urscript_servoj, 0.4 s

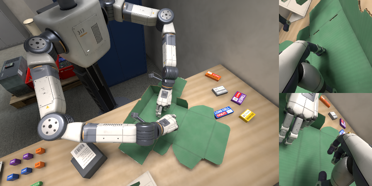R joints 61 37 -71 71 103 -48 -57, 643 -131 88, 13 15 -98, 30 94 18, 26, tips 16 19 107, 16 76 107, 6 44 74, -10 40 66, -21 39 60. L joints 79 22 -111 80 -75 29 146, 547 -10 25, 2 -1 -100, -18 98 -1, 96, tips 15 13 123, 24 -105 125, 6 -106 125, -10 -40 66, -21 -39 60. Torso joints 751. Base. Camera 716 -387 726, -39 46 -79, 84 53 -11
servoj([1.0695, 0.6444, -1.2315, 1.2468, 1.8060, -0.8425, -0.9965]) # right
rq_move(186) # right
set_thumb([0.016, 0.019, 0.107]) # right
set_index([0.016, 0.076, 0.107]) # right
set_middle([0.006, 0.044, 0.074]) # right
set_ring([-0.010, 0.040, 0.066]) # right
set_little([-0.021, 0.039, 0.060]) # right
servoj([1.3769, 0.3924, -1.9340, 1.4003, -1.3137, 0.5087, 2.5474]) # left
rq_move(0) # left
set_thumb([0.015, 0.013, 0.123]) # left
set_index([0.024, -0.105, 0.125]) # left
set_middle([0.006, -0.106, 0.125]) # left
set_ring([-0.010, -0.040, 0.066]) # left
set_little([-0.021, -0.039, 0.060]) # left
set_torso([0.751])
set_base([0.000, 0.000, 0.0000])

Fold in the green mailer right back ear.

servoj([0.9176, 0.7021, -1.0531, 1.1758, 2.0275, -0.7787, -1.4189]) # right
set_thumb([0.016, 0.018, 0.106]) # right
set_middle([0.006, 0.043, 0.075]) # right
servoj([1.3140, 0.3714, -1.9203, 1.3350, -1.2980, 0.5000, 2.4764]) # left
set_thumb([0.015, 0.012, 0.123]) # left
set_ring([-0.010, -0.041, 0.066]) # left
set_little([-0.021, -0.039, 0.059]) # left
